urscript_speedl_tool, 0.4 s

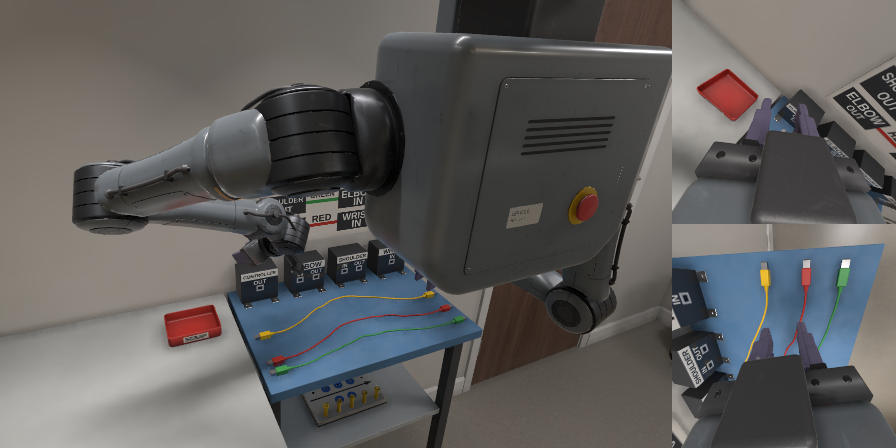R 281 614 1030, 4 96 27, 57 20 -79, 36. L -199 496 929, -60 54 60, 56 -26 79, 36. Base. Camera 723, 2 40 91, 100 -5 0

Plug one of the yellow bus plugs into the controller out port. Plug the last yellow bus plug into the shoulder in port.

speedl(in_tool([-0.056, 0.018, 0.052, -0.44, -0.38, 0.32]), a=5) # right
rq_move(157) # right
speedl(in_tool([-0.099, -0.105, 0.006, 0.71, -0.30, -0.48]), a=5) # left
rq_move(158) # left
set_base([0.000, 0.000, 0.000])
